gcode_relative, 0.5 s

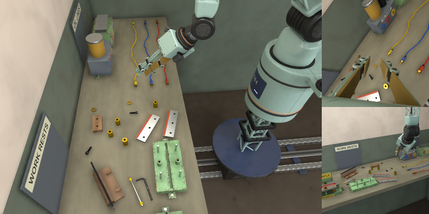R 711 -3 169, 66 -16 -74, -71 -45 -54, 40. Base. Camera 718 784 849, -7 -64 -77, -100 10 0

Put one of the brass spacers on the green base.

G91 G1 X-40.7 Y58.8 Z-47.4 A-18.2 B12.4 C19.0 S39.8
